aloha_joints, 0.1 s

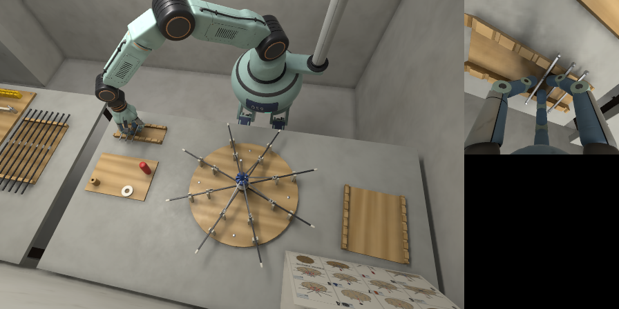R joints 59 47 80 12 48 23, 276 -513 31, 0 -1 -100, 1 -100 1, 19, tips 0 -18 146, 15 9 146, -16 9 146. Torso joints 203. Base. Camera 793 63 929, -46 -14 -88, -20 98 -5
[1.028, 0.812, 1.405, 0.209, 0.834, 0.404, 0.14, 0.000, -0.018, 0.146, 0.015, 0.009, 0.146, -0.016, 0.009, 0.146, 0.203, 0.000, 0.000, 0.000]

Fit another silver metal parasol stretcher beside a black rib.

[1.027, 0.820, 1.405, 0.211, 0.825, 0.403, 0.14, 0.000, -0.017, 0.147, 0.015, 0.010, 0.146, -0.015, 0.010, 0.146, 0.203, 0.000, 0.000, 0.000]
